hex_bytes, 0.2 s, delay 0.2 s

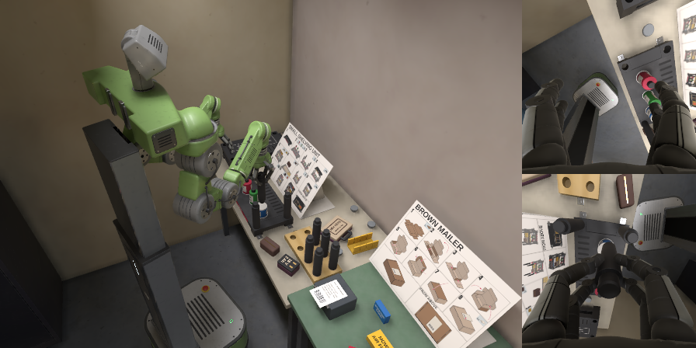R -28 1017 1245, 0 100 0, -84 0 -54, 12, tips 19 -14 146, 18 14 146, -18 15 146, -18 -14 146. L -250 1022 1497, 0 100 0, 100 0 -2, 126, tips 18 74 147, 18 -74 147, -18 -74 147, -18 74 147. Base. Camera 2022, -2 62 78, 100 3 0

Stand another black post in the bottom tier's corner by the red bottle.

81681A7F58067F6800FFF80080080080D80980180D7FD7F580D8077F77DF7F77EF80080A8000008008008008008008008008008008008008008FA8FA7FF
